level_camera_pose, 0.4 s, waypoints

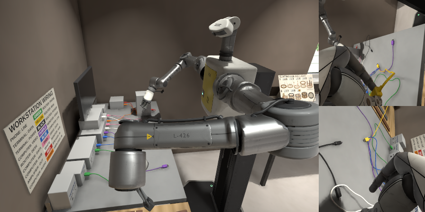R -113 624 1283, -42 91 6, -15 0 -99, 19, tips 15 26 134, 16 76 135, 7 47 80, -11 44 71. L -100 464 432, -49 84 26, -46 0 -89, 5, tips 16 -36 134, 17 -65 136, 7 -49 68, -11 -47 60. Base. Camera 776, 1 42 91, 100 -1 0
R472656571458591506485500401019t500500500i500500500m500500500r500500500 L475616358451584526454500411005t500500500i500500500m500500500r500500500 B500500500

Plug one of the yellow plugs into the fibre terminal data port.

Ri500499500r500500499 L474611346449584521462500407000t505476491i504524491r500501500
